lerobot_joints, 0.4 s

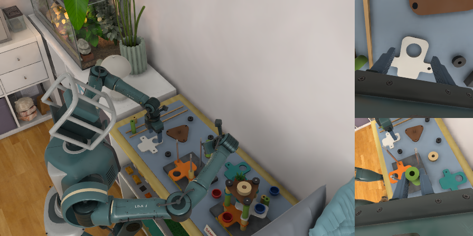R joints 90 14 -75 59 -60 79 -59, 542 49 279, -17 68 -71, 97 24 0, 23. L joints 102 83 -122 119 -99 72 62, 344 377 54, 0 0 -100, 41 -91 0, 77. Torso joints 321. Base. Camera 250 -1042 1480, 11 73 -68, 98 -18 -3
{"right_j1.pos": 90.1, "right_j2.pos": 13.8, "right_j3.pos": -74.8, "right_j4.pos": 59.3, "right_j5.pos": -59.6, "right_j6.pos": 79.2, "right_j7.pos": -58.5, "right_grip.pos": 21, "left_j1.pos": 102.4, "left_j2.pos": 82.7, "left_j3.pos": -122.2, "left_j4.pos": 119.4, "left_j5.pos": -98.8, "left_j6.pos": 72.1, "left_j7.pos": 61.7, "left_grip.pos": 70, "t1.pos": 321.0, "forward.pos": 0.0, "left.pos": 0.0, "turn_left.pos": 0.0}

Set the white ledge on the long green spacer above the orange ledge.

{"right_j1.pos": 94.4, "right_j2.pos": 0.6, "right_j3.pos": -74.6, "right_j4.pos": 47.2, "right_j5.pos": -60.1, "right_j6.pos": 78.9, "right_j7.pos": -56.3, "right_grip.pos": 16, "left_j1.pos": 102.4, "left_j2.pos": 82.7, "left_j3.pos": -122.2, "left_j4.pos": 119.4, "left_j5.pos": -98.8, "left_j6.pos": 72.1, "left_j7.pos": 61.7, "left_grip.pos": 70, "t1.pos": 321.0, "forward.pos": 0.1, "left.pos": -0.1, "turn_left.pos": 0.0}
